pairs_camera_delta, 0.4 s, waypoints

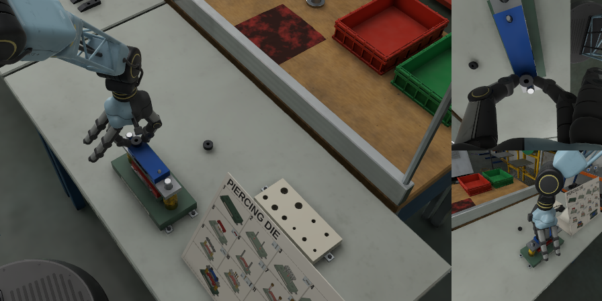R -239 -31 1387, 0 59 80, -94 27 -20, 25, tips 0 -26 176, 30 118 163, 0 22 177, -30 120 161. Base. Camera 2118, 0 -59 -80

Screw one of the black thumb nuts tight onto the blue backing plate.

position x=+0 y=+0 z=+0 rotation rx=-0.5 ry=+8.6 rz=+11.6 grip=-16 thumb thumb_x=+0 thumb_y=+11 thumb_z=-4 index index_x=+0 index_y=-8 index_z=+6 middle middle_x=+0 middle_y=-16 middle_z=-5 ring ring_x=+0 ring_y=-13 ring_z=+9 | base forward=+0 left=+0 turn_left=+0.0
